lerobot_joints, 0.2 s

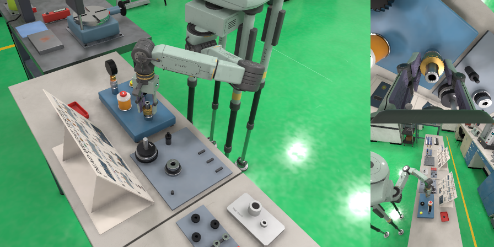R joints -71 103 69 125 67 99 -79, 584 35 96, 0 0 -100, -35 94 0, 41. Torso joints 617. Base. Camera 1191 739 908, -55 -46 -70, -66 75 2
{"j1.pos": -71.2, "j2.pos": 103.5, "j3.pos": 69.1, "j4.pos": 125.0, "j5.pos": 66.9, "j6.pos": 98.7, "j7.pos": -78.5, "grip.pos": 34, "t1.pos": 616.9, "forward.pos": 0.0, "left.pos": 0.0, "turn_left.pos": 0.0}

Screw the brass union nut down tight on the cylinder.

{"j1.pos": -71.3, "j2.pos": 103.3, "j3.pos": 69.1, "j4.pos": 125.3, "j5.pos": 67.0, "j6.pos": 98.6, "j7.pos": -50.1, "grip.pos": 28, "t1.pos": 617.1, "forward.pos": -0.2, "left.pos": -0.2, "turn_left.pos": 0.0}
